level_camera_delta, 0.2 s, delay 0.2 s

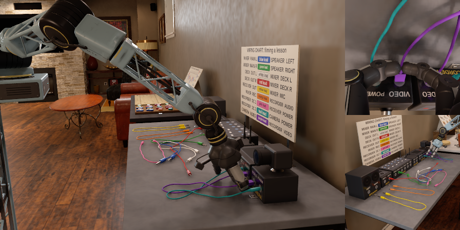R 205 438 966, 41 91 13, -20 -5 98, 0, tips 0 -15 159, 30 125 157, 0 8 161, -30 125 157. Camera 469, -1 20 98, 100 3 0

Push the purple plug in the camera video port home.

R514499501500500500500t500520487i500488509m500470477r500489509
